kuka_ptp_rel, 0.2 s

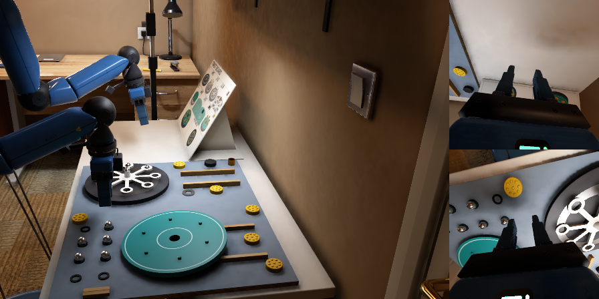R joints -21 -7 115 1 -108 20, 366 -105 850, 0 1 -100, -1 100 1, 34. L joints 27 6 107 5 -102 -25, 464 386 886, 20 0 -98, 0 100 0, 40. Torso joints 708. Base. Camera 474 -1076 1388, 18 90 -39, 98 -18 4

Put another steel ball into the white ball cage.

R: PTP_REL {A1 8.56, A2 -1.53, A3 1.35, A4 0.01, A5 0.13, A6 -8.55}
